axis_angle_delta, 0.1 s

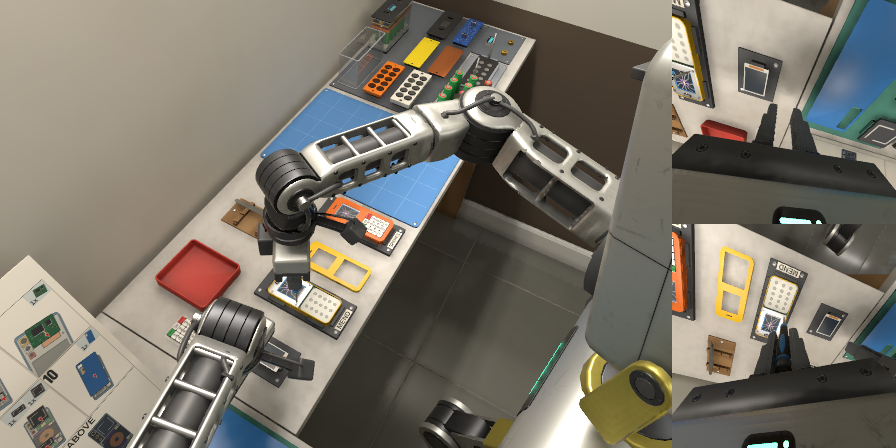R 455 31 110, 0 0 -100, -69 72 0, 16. L 426 178 60, 20 -7 -98, -22 97 -11, 20. Base. Camera 159 307 759, 38 -48 -79, -76 -65 3

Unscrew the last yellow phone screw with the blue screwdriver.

right position: 0.0 0.1 0.1; rotation: 0.00 0.00 -1.00 29.0; gripper: 0.0
left position: 0.0 0.0 0.0
base: 0.0 0.0 0.0
